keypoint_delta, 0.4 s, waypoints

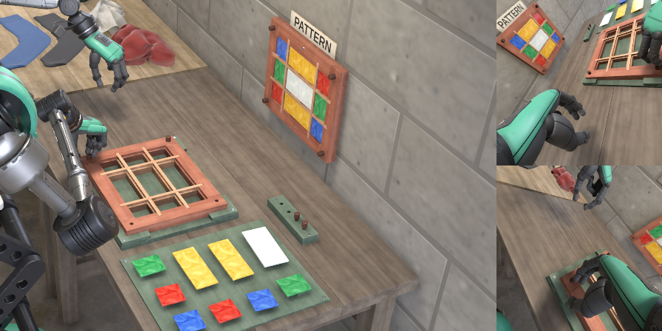R -317 1103 1610, 1 100 2, 52 -2 85, 29, tips 15 24 125, 24 67 124, 6 69 126, -10 41 65, -22 40 58. L -296 1043 1855, 0 100 0, -96 0 29, 26, tips 15 -26 125, 24 -67 126, 7 -67 125, -10 -40 66, -22 -39 59. Base. Camera 1159, 4 57 82, 100 -7 0

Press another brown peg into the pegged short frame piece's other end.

R502503501496499491501501498t500500500i500505502m500500500r500500501l500500500 L501501501495499501504499498t499500500i500500500m500500500r500499500l500500500
